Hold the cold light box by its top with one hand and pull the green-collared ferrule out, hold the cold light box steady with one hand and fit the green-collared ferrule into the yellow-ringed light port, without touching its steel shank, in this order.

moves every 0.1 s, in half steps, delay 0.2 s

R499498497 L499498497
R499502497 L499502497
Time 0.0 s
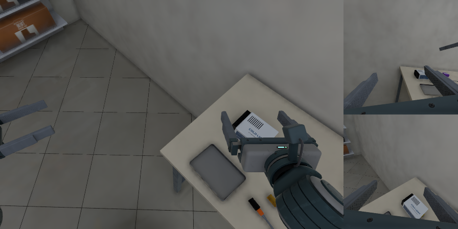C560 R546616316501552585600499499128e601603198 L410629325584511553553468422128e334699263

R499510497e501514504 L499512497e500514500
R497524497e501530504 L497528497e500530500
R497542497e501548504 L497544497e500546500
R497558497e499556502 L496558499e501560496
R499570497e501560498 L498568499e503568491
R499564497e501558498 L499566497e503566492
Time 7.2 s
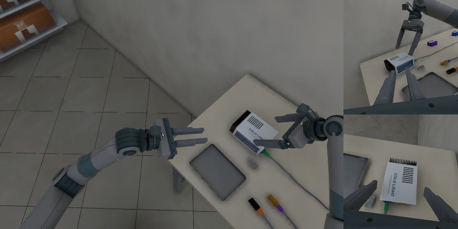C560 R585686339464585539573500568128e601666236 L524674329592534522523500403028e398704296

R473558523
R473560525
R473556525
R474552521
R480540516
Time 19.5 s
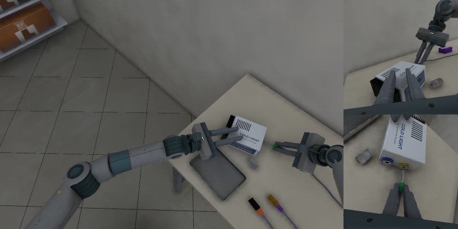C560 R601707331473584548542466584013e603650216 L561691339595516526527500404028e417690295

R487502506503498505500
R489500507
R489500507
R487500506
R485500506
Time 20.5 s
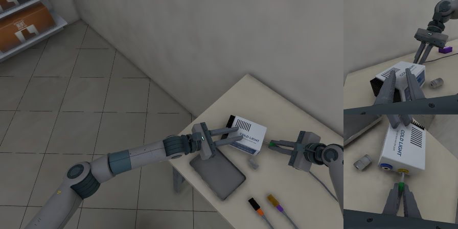C560 R597707333470582549542465584013e603651217 L561691339595516526527500404028e417689295

R495502503 L497540503
R487502506
R480502510
R475502513
R471502516
R467502516
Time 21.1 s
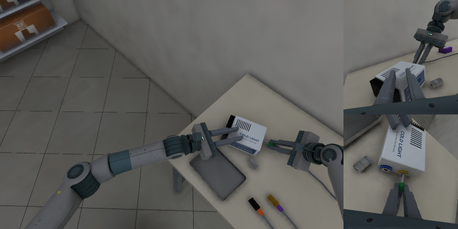C560 R596707333470582549542465584013e603651217 L561691339595516526527500404028e417690295

R470502515
R467502516 L496540505
R462502519 L494540506
R467502516
hold
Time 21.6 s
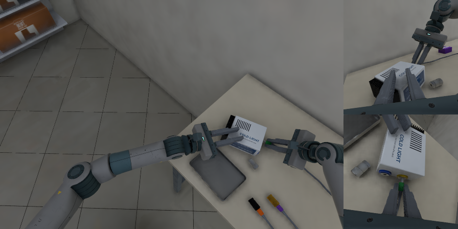C560 R593707335471583548542465584013e603652218 L562691338595516526527500404028e417690295

R482502509 L497540503
R490502505
R495502503
R500502500
R505502497 L496540505
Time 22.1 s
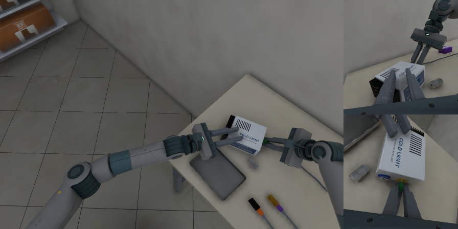C560 R591707336472583548542465584013e603652219 L561691339595516526527500404028e417690295

hold
hold
R503502499 L499540504
R505502497 L501540503
hold
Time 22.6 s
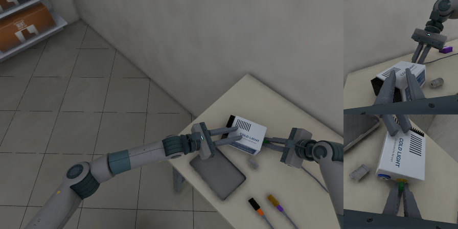C560 R591707336470582548542466584013e603652219 L561691339595516527527500404028e417690295

L499540502e506486502
Le501486503
hold
hold
hold
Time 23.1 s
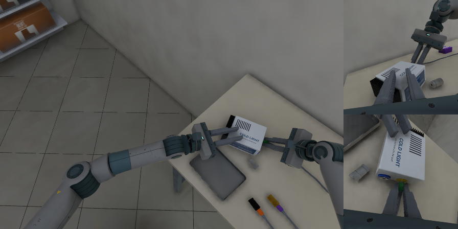C560 R591707336470582549542465584013e603652219 L561691339595516526527500404028e417689295

R503502499 Le504498499
R500502500498500499520
hold
hold
hold
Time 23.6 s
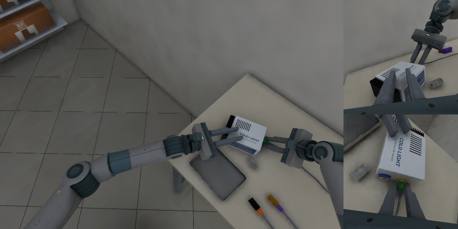C560 R591708336470582548542466584033e603652219 L561691339595516526527500404028e417689295

R498498499 L494538504
R504488495 L494524504
R510472484 L493502502
R519446470 L487468500
R525422458502500501512 L477430494496500511521
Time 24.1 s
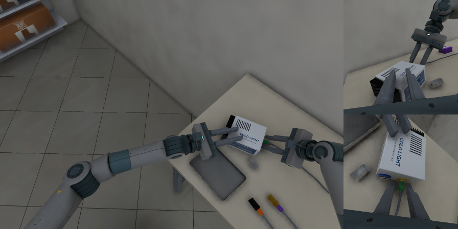C560 R591707336470583548542466584033e603652219 L561691339595517527527500404028e417689295

R528402448 L460398486
R528388444502500501513 L446388479499500504524
R526390448 L441412480
R524400455500498500513e499490485 L451440483
R520418467 L467468491
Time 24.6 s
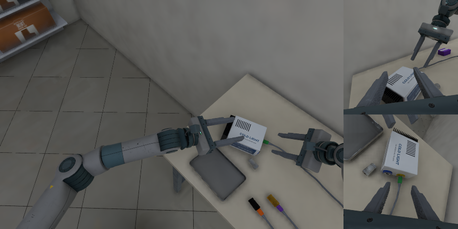C560 R596692328470582549542465584057e602646212 L556678338594523527527500404070e412682299

R513436475
R508460484 L491492495
hold
hold
hold
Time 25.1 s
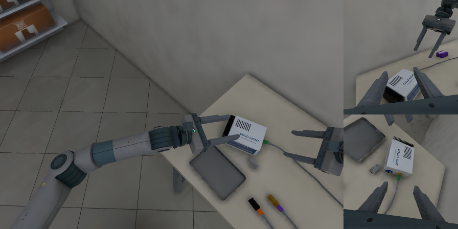C560 R600678322470582549541465584070e602644209 L551673337594523527527500404070e407679301

hold
hold
hold
R495498496
R495496496 L497500495
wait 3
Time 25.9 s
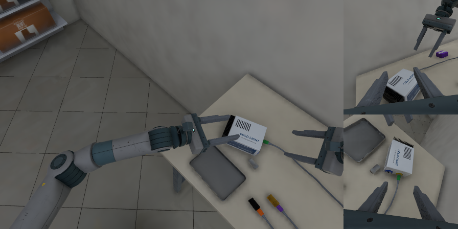C560 R600678322470582548541466584070e602644209 L550673337594523527527500404070e407679301

L499498497
hold
hold
hold
hold
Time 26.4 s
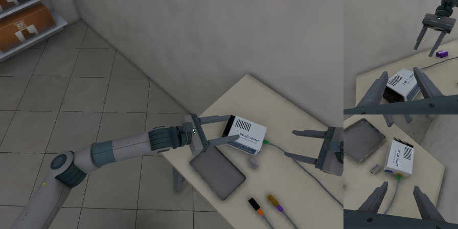C560 R600678322470582548541466584070e602644209 L550673336594523527527500404070e407679301

hold
hold
